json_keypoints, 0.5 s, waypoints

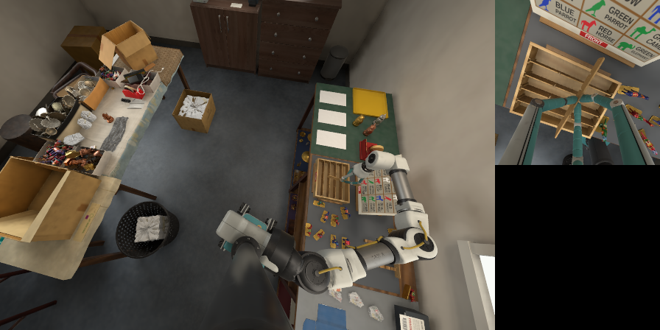R 588 -363 134, -5 0 -100, -98 -20 5, 3, tips 0 -6 200, 8 5 200, -8 5 200. Base. Head 30 69. Camera 40 17 1134, 31 19 -93, 50 -87 -1
{"arm": {"points": [594.5, -362.5, 254.0, 599.5, -360.7, 133.5, 576.6, -365.4, 134.8], "thumb": [0.0, -6.0, 199.5], "index": [7.7, 4.9, 199.8], "middle": [-7.7, 4.9, 199.8]}, "base": [0.0, 0.0, 0.000], "head": [0.522, 1.200]}

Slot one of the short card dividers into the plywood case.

{"arm": {"points": [643.8, -305.3, 221.6, 646.6, -304.3, 101.2, 627.6, -310.2, 102.4], "thumb": [0.0, 6.7, 194.7], "index": [2.1, -4.2, 196.4], "middle": [-2.2, -4.1, 196.4]}, "base": [0.0, 0.1, 0.000]}
